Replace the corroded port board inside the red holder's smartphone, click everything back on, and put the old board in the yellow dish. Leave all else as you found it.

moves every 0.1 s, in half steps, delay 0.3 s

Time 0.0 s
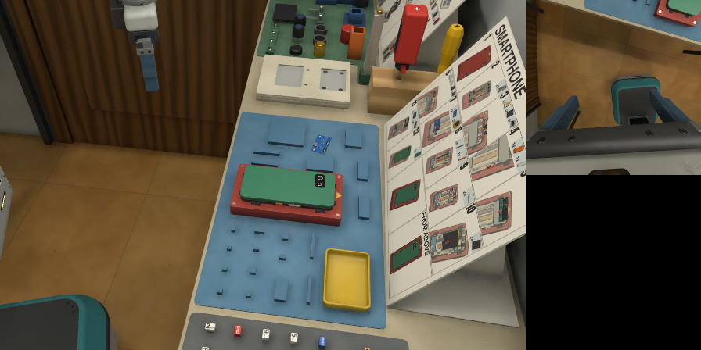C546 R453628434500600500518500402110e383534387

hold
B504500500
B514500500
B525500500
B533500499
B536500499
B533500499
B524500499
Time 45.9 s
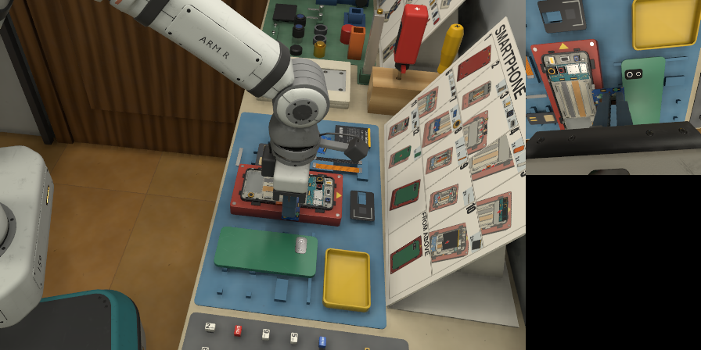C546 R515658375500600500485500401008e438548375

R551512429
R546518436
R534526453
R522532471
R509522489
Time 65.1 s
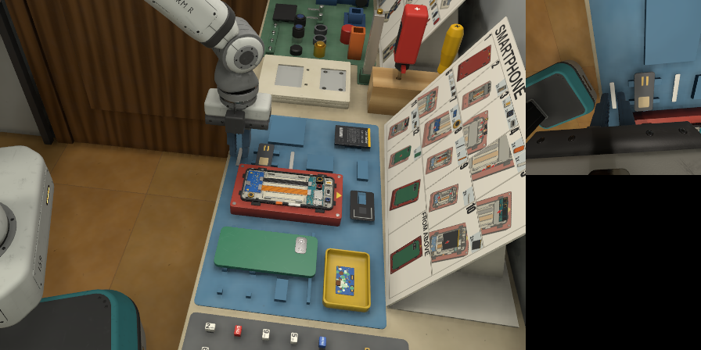C546 R491668422500600500599500485013e430546396

R499510498
R499512498
R500508500
R500504500
hold
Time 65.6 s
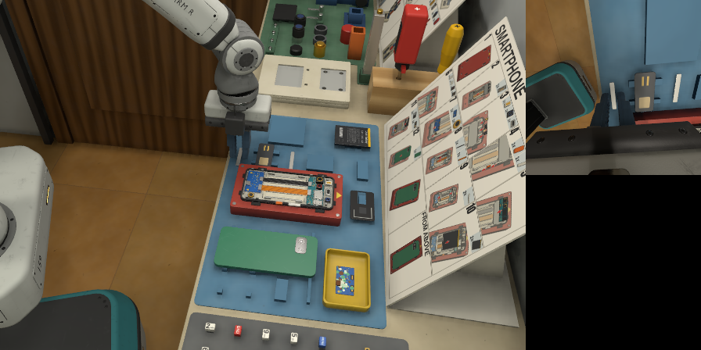C546 R491669422500600500599500485013e430546397

R498500501500500500494
hold
hold
hold
hold
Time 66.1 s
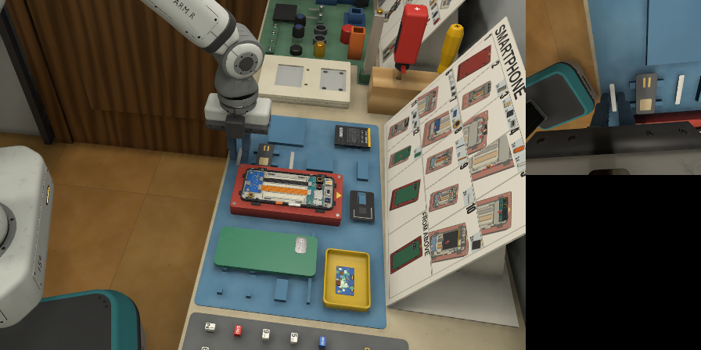C546 R491670422500600500599500485013e431547397

R500498500
R500494500500500500497
R500490500
R499486498
R500490500500500500506
R500496500
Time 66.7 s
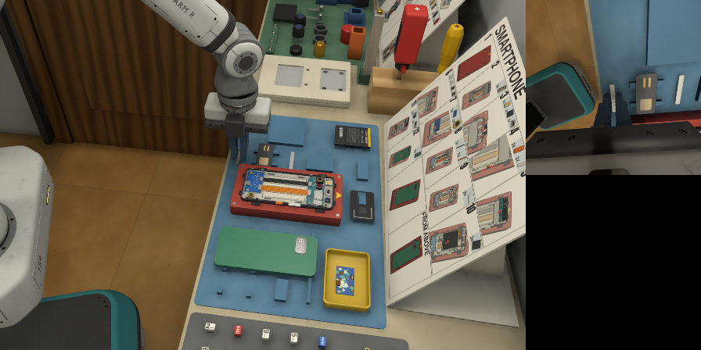C546 R491669422500600500599500485006e430546397

hold
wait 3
R500498500
R501492497
R504474492
R509458482
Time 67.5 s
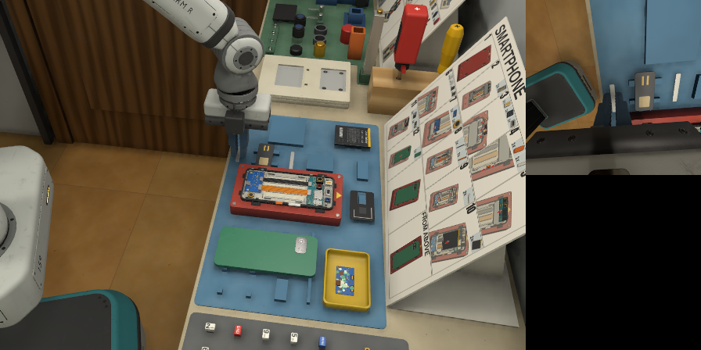C546 R491668422500600500599500485006e429546396

R520460458
R530474434
R535490426
R533500430
R525508444
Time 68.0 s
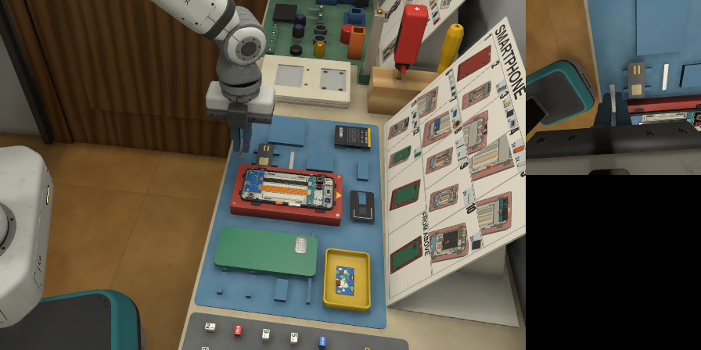C546 R494660416500600500599500485006e427543391

R519514461
R510514479
R503512493
R500508500
R500506500
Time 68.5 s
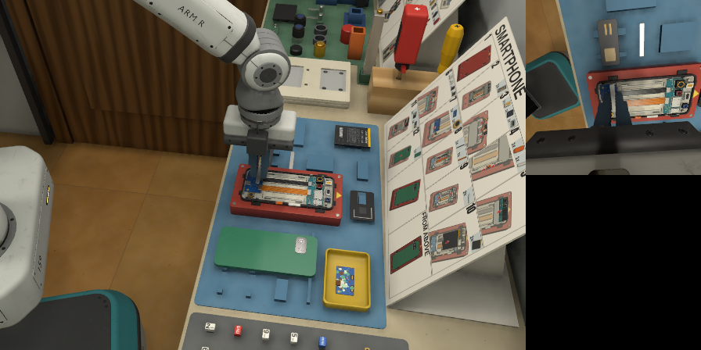C546 R501661401500600500599500485006e431545386

R500504500
R498502501500500500514
R500500500500500500506
hold
R500500500
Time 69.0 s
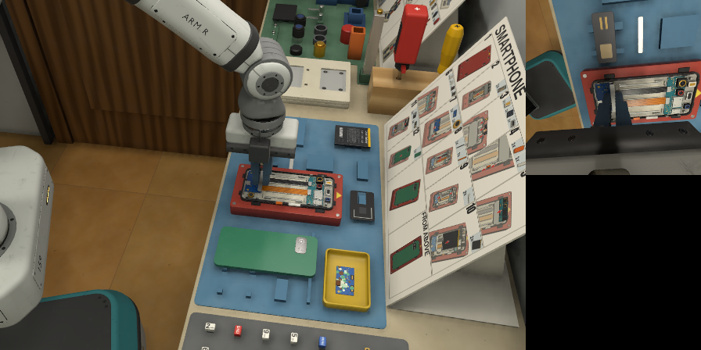C546 R501663400500600500599500485006e432545386

hold
R500490500
R502484499
R509488499
R516500499
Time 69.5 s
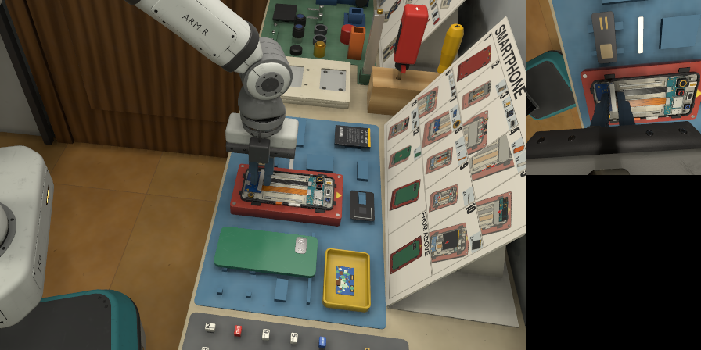C546 R501663400500600500599500485012e432545386

R514512500
R506516501
R500510500
hold
R499496498
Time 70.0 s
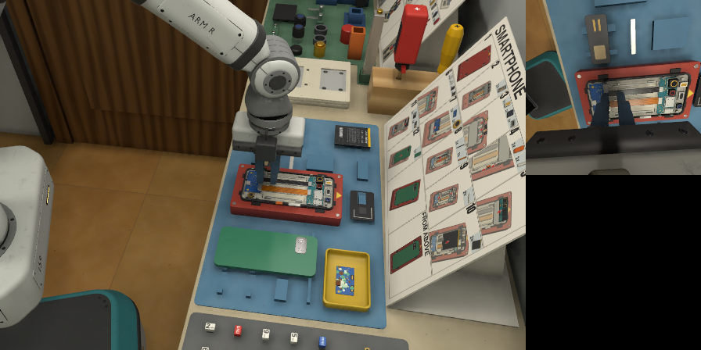C546 R504663400500600500599500485012e434546386

R499488498
hold
R500494500
hold
hold
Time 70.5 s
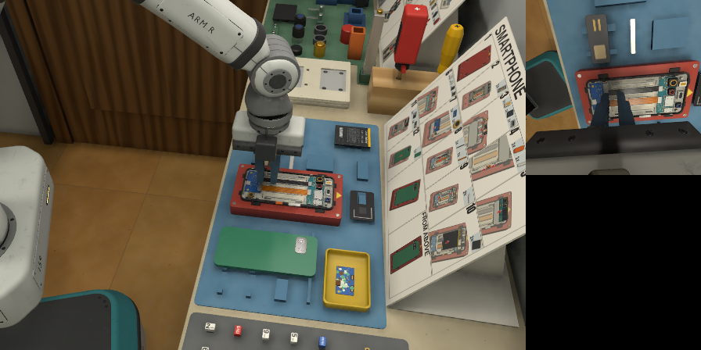C546 R504661400500600500599500485012e433546386

R518492524501500497500
R537488548500500493500
R549500566499500491500
R550516568499498491500
R537536548500498493500
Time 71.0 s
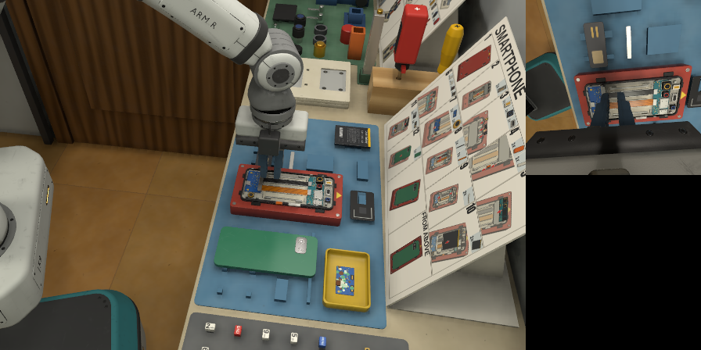C546 R508660405502600500599498485012e434547388

R518544524
R506530506
hold
hold
hold
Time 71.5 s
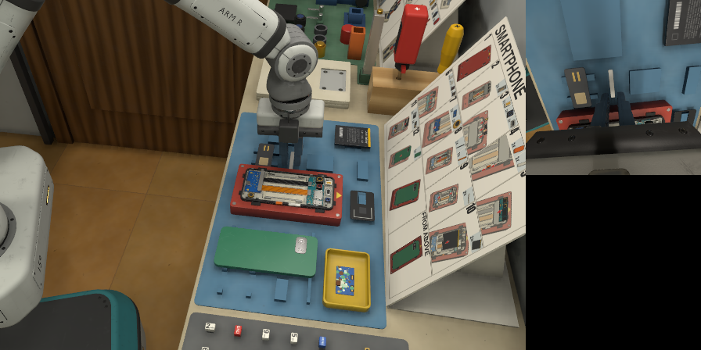C546 R516667415507600499599493486012e441553394

R500500500
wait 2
R498506501
R498510501
R500510500
R500508500
R500506500
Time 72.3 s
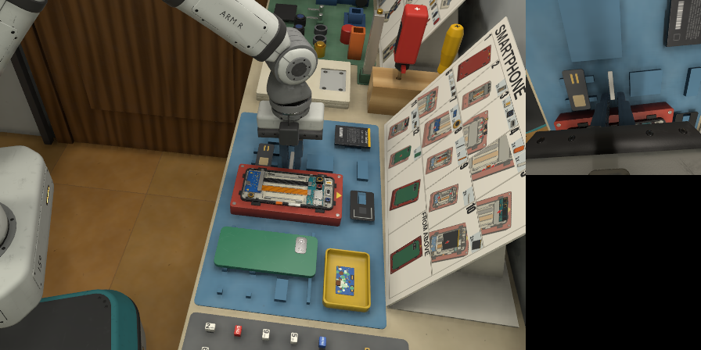C546 R516668416507600500599493486012e442554394

hold
hold
R500500500498500501494
hold
hold
